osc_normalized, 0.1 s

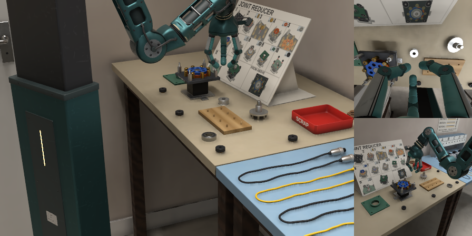R 439 -127 987, 1 0 -100, -82 -58 -1, 24, tips 0 -14 152, 21 12 152, -20 12 152. Base. Camera -900 -1110 1477, 69 61 -38, 65 -76 -3

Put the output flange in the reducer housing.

[-0.034, -0.139, -0.029, 0.000, 0.000, 0.000, 0.67, 0.000, 0.000, 0.000, 0.000, 0.000, 0.000, 0.000, 0.000, 0.000, 0.000, 0.000, 0.000]
